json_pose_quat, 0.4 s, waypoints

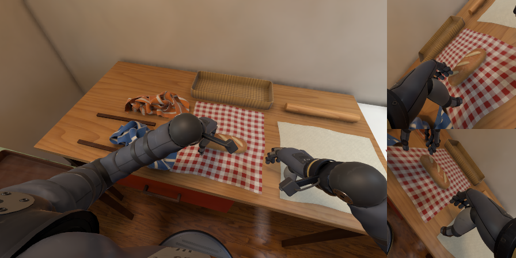R 385 -168 930, 0 0 -100, 92 40 0, 68, tips 15 5 125, 21 89 126, 4 89 125, -12 87 122, -28 89 109. L 441 58 928, 3 0 -100, -98 19 -3, 67, tips 15 -6 125, 21 -88 125, 4 -89 125, -12 -86 121, -28 -88 110. Base. Head 15 52. Camera 123 19 1408, 60 16 -79, 26 -97 0
{"right": {"position": [0.385, -0.168, 0.930], "rotation": [0.002, 0.546, 0.838, 0.000], "gripper": 0.068, "thumb": [0.015, 0.005, 0.125], "index": [0.021, 0.089, 0.126], "middle": [0.004, 0.089, 0.125], "ring": [-0.012, 0.087, 0.122], "little": [-0.028, 0.089, 0.109]}, "left": {"position": [0.441, 0.058, 0.928], "rotation": [0.012, -0.635, 0.772, -0.011], "gripper": 0.067, "thumb": [0.015, -0.006, 0.125], "index": [0.021, -0.088, 0.125], "middle": [0.004, -0.089, 0.125], "ring": [-0.012, -0.086, 0.121], "little": [-0.028, -0.088, 0.110]}, "base": [0.000, 0.000, 0.000], "head": [0.261, 0.907]}

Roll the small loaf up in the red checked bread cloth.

{"right": {"position": [0.374, -0.136, 0.910], "rotation": [0.002, 0.555, 0.832, 0.000], "gripper": 0.056, "thumb": [0.015, 0.011, 0.125], "index": [0.021, 0.082, 0.126], "middle": [0.004, 0.081, 0.125], "ring": [-0.012, 0.081, 0.122], "little": [-0.028, 0.082, 0.109]}, "left": {"position": [0.397, 0.091, 0.918], "rotation": [0.006, -0.604, 0.797, -0.006], "gripper": 0.055, "thumb": [0.015, -0.012, 0.125], "index": [0.021, -0.080, 0.125], "middle": [0.004, -0.081, 0.125], "ring": [-0.012, -0.080, 0.121], "little": [-0.028, -0.082, 0.110]}, "base": [0.000, 0.000, 0.001]}
